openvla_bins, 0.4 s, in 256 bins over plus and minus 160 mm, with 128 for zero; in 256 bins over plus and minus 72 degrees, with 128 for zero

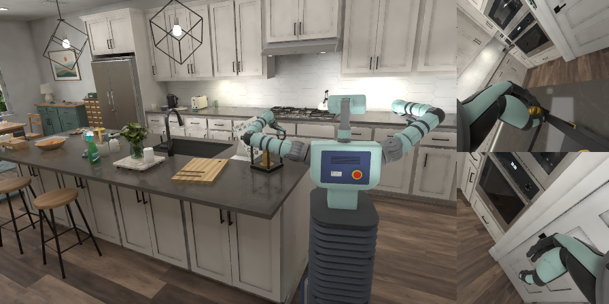R 1155 -116 1844, 6 95 32, 95 4 -30, 26, tips 13 19 105, 20 59 106, 6 58 105. L 368 -84 2059, 6 95 31, -95 15 -28, 12, tips 15 -28 104, 19 -52 105, 5 -52 105. Base. Camera 786, -6 -95 -31

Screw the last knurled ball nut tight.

128 128 128 128 128 128 84 128 128 128 128 128 128 128 128 128 128 128 128 129 137 131 49 129 136 130 128 125 129 128 122 130 128 128 128
